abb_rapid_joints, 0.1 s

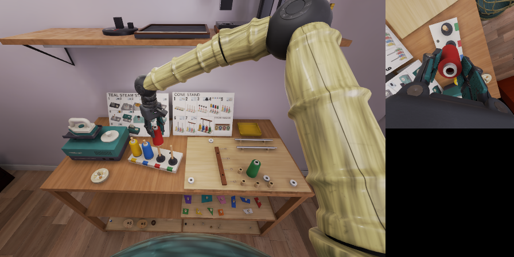R joints 122 0 58 92 -54 -62 27, 666 223 256, 0 0 -100, -74 68 1, 44. Torso joints 706. Base. Camera 133 6 742, 75 5 -66, 6 -100 0
MoveAbsJ [121.9,-0.3,58.5,92.3,-54.4,-62.0,26.7], vmax, fine, tool0;
g_MoveTo 44.5;
Set_torso [705.8];
Set_base [0.0,0.0,0.0];

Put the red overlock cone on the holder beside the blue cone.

MoveAbsJ [120.2,-1.4,56.8,92.9,-55.8,-59.3,27.8], vmax, fine, tool0;
g_MoveTo 33.5;
